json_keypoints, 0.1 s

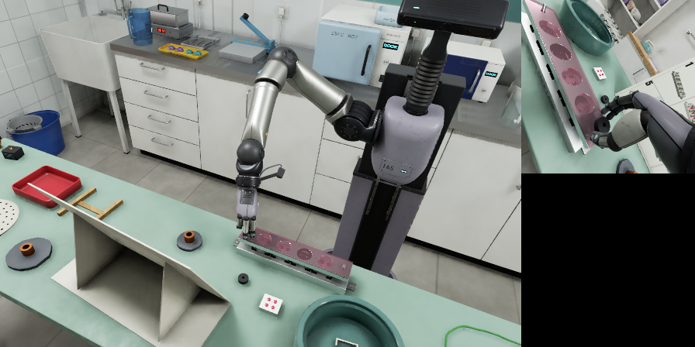R 473 -311 77, -1 -1 -100, 93 36 -1, 32, tips 13 17 104, 20 61 105, 5 62 105, -8 34 55. Base. Camera 1072 -44 765, -74 -30 -61, -42 91 5
{"arm": {"points": [473.6, -310.2, 197.4, 448.1, -320.4, 77.7, 497.0, -301.7, 77.1], "thumb": [13.0, 16.8, 104.3], "index": [20.3, 61.4, 105.5], "middle": [4.7, 62.1, 104.8], "ring": [-8.3, 34.1, 55.0]}, "base": [0.0, 0.0, 0.000]}

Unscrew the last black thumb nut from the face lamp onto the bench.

{"arm": {"points": [472.9, -314.0, 198.2, 447.8, -320.6, 78.2, 497.8, -306.2, 78.2], "thumb": [13.2, 17.1, 104.3], "index": [20.3, 61.5, 105.5], "middle": [4.7, 62.2, 104.7], "ring": [-8.3, 34.2, 54.9]}}
